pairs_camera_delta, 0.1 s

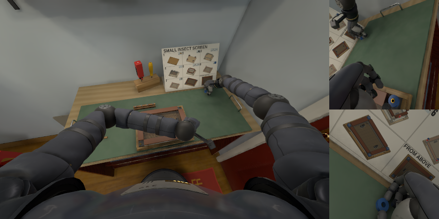R 327 -139 866, 0 57 82, -18 -81 56, 10, tips 17 28 106, 18 62 107, 6 43 73, -10 40 65, -21 40 58. L 143 124 599, 0 57 82, -56 68 -47, 17, tips 17 -24 106, 17 -69 108, 7 -44 74, -10 -40 66, -21 -39 59. Base. Head 0 55. Camera 1455, 0 -57 -82

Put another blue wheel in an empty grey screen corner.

R: position x=+0 y=+0 z=+0 grip=-10 thumb thumb_x=+0 thumb_y=+4 thumb_z=-1 index index_x=+1 index_y=-5 index_z=-1 middle middle_x=+0 middle_y=+0 middle_z=-3 ring ring_x=+0 ring_y=+0 ring_z=-3 little little_x=+1 little_y=+0 little_z=-3 | L: position x=-31 y=-14 z=+8 rotation rx=+0.0 ry=-2.3 rz=-3.3 grip=+1 thumb thumb_x=+0 thumb_y=+0 thumb_z=+0 index index_x=+0 index_y=+0 index_z=+0 middle middle_x=+0 middle_y=+0 middle_z=-1 little little_x=+0 little_y=+0 little_z=+0 | base forward=+0 left=+0 turn_left=+0.0
